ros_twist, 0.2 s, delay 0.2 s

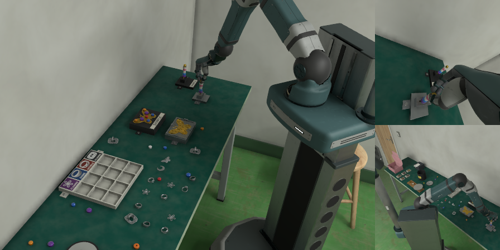R 122 -567 112, 0 0 -100, 8 -100 0, 7, tips 16 36 124, 23 56 125, 6 60 125. Base. Camera 965 846 1083, -39 -70 -60, -89 45 6

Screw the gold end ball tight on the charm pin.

twist: {linear: {x: -0.004, y: -0.003, z: 0.000}, angular: {x: 0.00, y: 0.00, z: 0.00}}
gripper: {position: 0.005}
thumb: {thumb_x: 0.000, thumb_y: 0.000, thumb_z: 0.000}
index: {index_x: 0.000, index_y: 0.000, index_z: 0.000}
middle: {middle_x: 0.000, middle_y: 0.000, middle_z: 0.000}
cmd_vel: {linear: {x: 0.000, y: 0.000}, angular: {z: 0.00}}
